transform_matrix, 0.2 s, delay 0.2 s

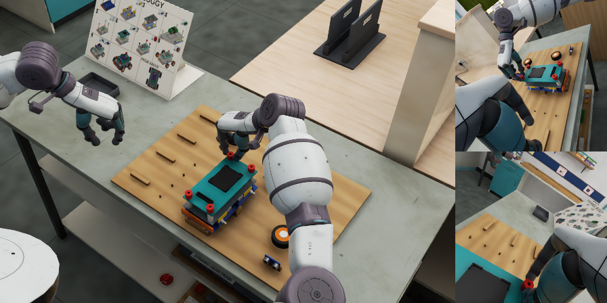R 877 42 891, -1 11 -99, 5 99 11, 6, tips 21 38 153, 24 71 156, 9 56 87. L 643 261 991, -1 2 -100, -69 72 2, 14, tips 21 -34 153, 23 -82 155, 9 -55 93. Base. Camera 111 -545 1905, 54 42 -72, 61 -79 0
right matrix: -0.999 0.050 -0.007 0.877 0.049 0.993 0.106 0.042 0.012 0.105 -0.994 0.891; gripper: 0.006; thumb: 0.021 0.038 0.153; index: 0.024 0.071 0.156; middle: 0.009 0.056 0.087
left matrix: -0.721 -0.693 -0.008 0.643 -0.693 0.721 0.020 0.261 -0.008 0.020 -1.000 0.991; gripper: 0.014; thumb: 0.021 -0.034 0.153; index: 0.023 -0.082 0.155; middle: 0.009 -0.055 0.093
base: 0.000 0.000 0.000

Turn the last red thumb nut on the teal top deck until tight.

right matrix: -0.999 0.050 -0.007 0.876 0.049 0.993 0.107 0.042 0.012 0.106 -0.994 0.892; gripper: 0.010; thumb: 0.013 0.035 0.153; index: 0.034 0.073 0.156; middle: 0.009 0.056 0.086
left index: 0.023 -0.083 0.155
